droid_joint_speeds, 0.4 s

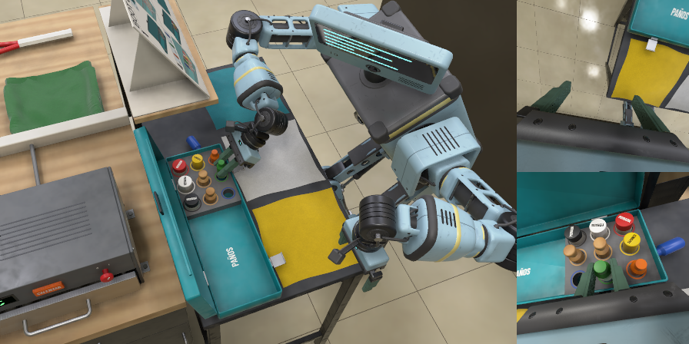R joints 134 15 -100 107 52 -82 -84, 581 -5 75, 71 1 -71, 2 -100 0, 26. L joints 25 114 29 106 119 -101 27, 406 439 229, 0 0 -100, 0 -100 0, 110. Torso joints 305. Base. Camera 819 783 1278, -23 -51 -83, -94 35 5

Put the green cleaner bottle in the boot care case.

[-0.01, 0.00, -0.01, -0.01, -0.01, 0.01, 0.00, 0.81, 0.00, 0.00, 0.00, 0.00, 0.00, 0.00, 0.00, 0.00, 0.000, 0.000, 0.000, 0.000]
